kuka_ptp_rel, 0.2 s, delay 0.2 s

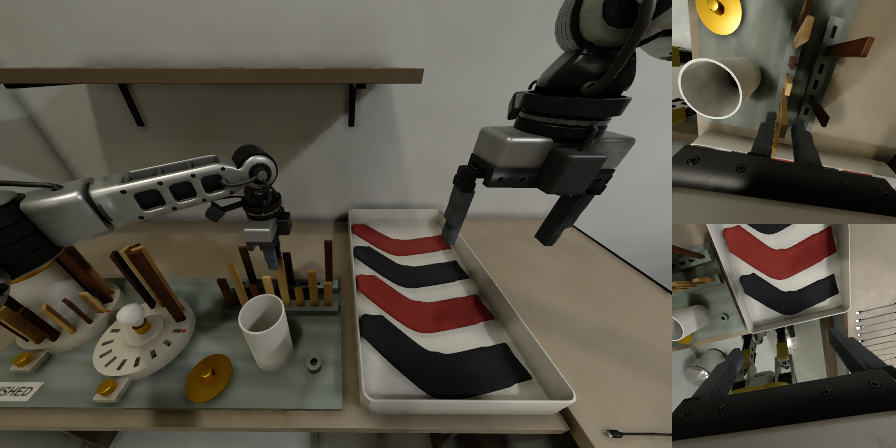R joints 130 51 -102 115 -60 98 -117, 353 -197 375, 0 0 -100, 0 -100 0, 110. L joints 87 34 -85 92 -93 93 -32, 480 143 202, 0 0 -100, 100 1 0, 22. Torso joints 437. Base. Camera 128 2 547, 82 2 -58, 2 -100 0

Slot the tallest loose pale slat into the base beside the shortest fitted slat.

L: PTP_REL {A1 0.17, A2 0.01, A3 0.09, A4 0.01, A5 0.14, A6 0.22, A7 0.02}
L: GRIP(0.0)
